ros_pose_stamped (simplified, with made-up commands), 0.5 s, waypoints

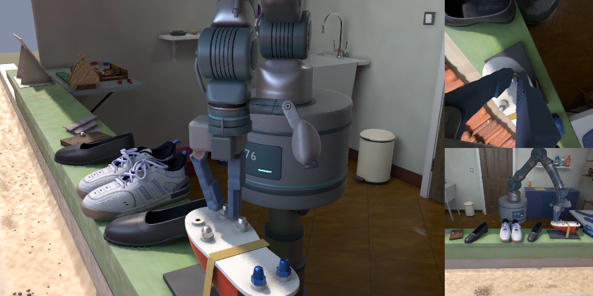R 544 205 143, -1 -1 -100, -36 93 0, 12. Base. Camera 1060 598 470, -74 -59 -33, -62 79 -1
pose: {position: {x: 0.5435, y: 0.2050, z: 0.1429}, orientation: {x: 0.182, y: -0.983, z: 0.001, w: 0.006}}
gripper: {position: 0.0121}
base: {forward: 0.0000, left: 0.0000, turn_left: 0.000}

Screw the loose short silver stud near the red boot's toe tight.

pose: {position: {x: 0.5513, y: 0.2030, z: 0.1415}, orientation: {x: -0.394, y: -0.919, z: 0.004, w: 0.003}}
gripper: {position: 0.0091}
base: {forward: 0.0003, left: 0.0001, turn_left: 0.000}
